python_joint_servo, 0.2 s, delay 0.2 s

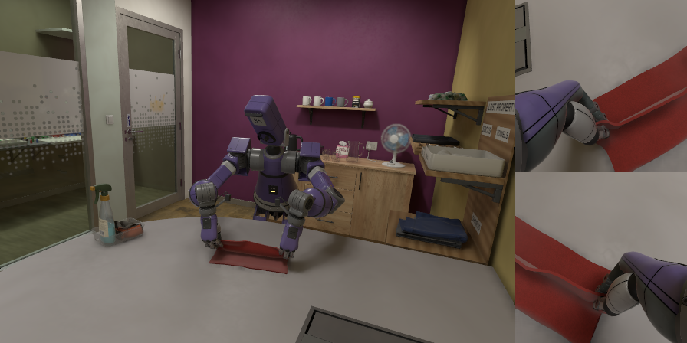R joints 97 20 -38 65 54 -103 30, 606 -132 55, -55 17 -82, 83 6 -55, 0, tips 14 39 125, 22 50 126, 4 48 126, -13 47 122. L joints 101 23 -49 66 62 -98 34, 608 120 56, -54 -17 -83, -84 6 53, 0, tips 15 -39 124, 22 -52 126, 4 -52 128, -12 -47 122. Torso joints 289. Base. Camera 1701 204 617, -96 -17 -22, -19 98 4
right.servo_j([1.694, 0.347, -0.670, 1.139, 0.936, -1.802, 0.518])
right.gripper.move(0.000)
right.move_thumb(0.014, 0.039, 0.125)
right.move_index(0.022, 0.050, 0.126)
right.move_middle(0.004, 0.048, 0.126)
right.move_ring(-0.013, 0.047, 0.122)
left.servo_j([1.769, 0.396, -0.861, 1.148, 1.085, -1.705, 0.597])
left.gripper.move(0.000)
left.move_thumb(0.015, -0.039, 0.124)
left.move_index(0.022, -0.052, 0.126)
left.move_middle(0.004, -0.052, 0.128)
left.move_ring(-0.012, -0.047, 0.122)
torso.move(0.289)
base.move(0.000, 0.000, 0.000)

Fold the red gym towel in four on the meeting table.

right.servo_j([1.729, 0.311, -0.692, 1.027, 0.912, -1.771, 0.473])
right.move_thumb(0.021, 0.079, 0.101)
right.move_index(0.018, 0.025, 0.113)
right.move_middle(0.006, 0.035, 0.118)
left.servo_j([1.800, 0.346, -0.883, 1.019, 1.062, -1.685, 0.539])
left.move_thumb(0.021, -0.079, 0.101)
left.move_index(0.018, -0.025, 0.112)
left.move_middle(0.005, -0.036, 0.118)
